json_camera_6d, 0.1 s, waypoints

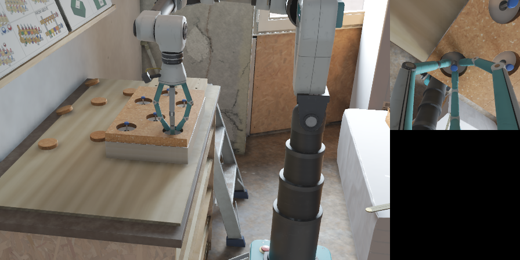R -65 -5 1406, -1 91 42, -1 -42 91, 20, tips 0 -16 199, 14 8 199, -14 8 199. Base. Camera 690, 1 -90 -43
{"arm": {"position": [-0.065, -0.005, 1.406], "rotation": [-1.000, -0.008, -0.014, -0.010, -0.425, 0.905], "gripper": 0.020, "thumb": [0.000, -0.016, 0.199], "index": [0.014, 0.008, 0.199], "middle": [-0.014, 0.008, 0.199]}, "base": [0.000, 0.000, 0.000]}

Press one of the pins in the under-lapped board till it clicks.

{"arm": {"position": [-0.065, -0.035, 1.388], "rotation": [-1.000, -0.008, -0.014, -0.011, -0.260, 0.965], "gripper": 0.021, "thumb": [0.000, -0.016, 0.199], "index": [0.013, 0.007, 0.199], "middle": [-0.015, 0.008, 0.199]}, "base": [0.000, 0.000, 0.000]}
